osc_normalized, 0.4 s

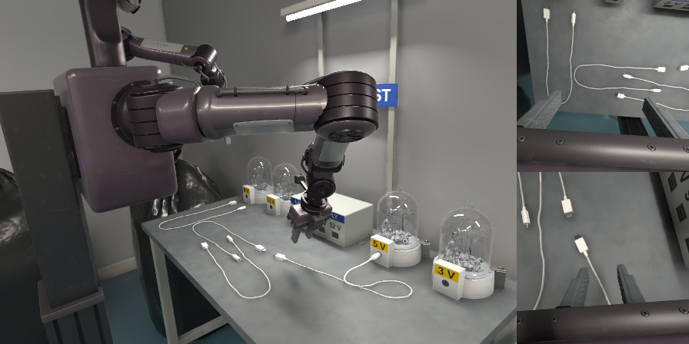R 468 -113 888, 6 45 -89, 99 -13 0, 38. L 434 271 1137, 0 0 -100, 0 -100 0, 110. Base. Camera -113 -792 1329, 53 81 -26, 82 -57 -7

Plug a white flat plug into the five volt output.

[-0.149, 0.251, -0.102, -0.001, 0.003, 0.475, 0.31, 0.001, 0.004, -0.001, 0.000, 0.000, 0.000, -1.00, 0.000, 0.000, 0.000]
